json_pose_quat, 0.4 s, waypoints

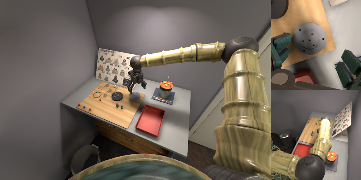R 710 -166 973, -1 -1 -100, 26 -97 1, 105. Base. Head -13 43. Camera 131 -20 1522, 71 -16 -68, -23 -97 0
{"arm": {"position": [0.710, -0.166, 0.973], "rotation": [0.005, 0.991, 0.131, -0.004], "gripper": 0.105}, "base": [0.000, 0.000, 0.000], "head": [-0.227, 0.748]}

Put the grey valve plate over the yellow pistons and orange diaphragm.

{"arm": {"position": [0.709, -0.147, 0.937], "rotation": [0.002, 0.992, 0.124, -0.003]}}
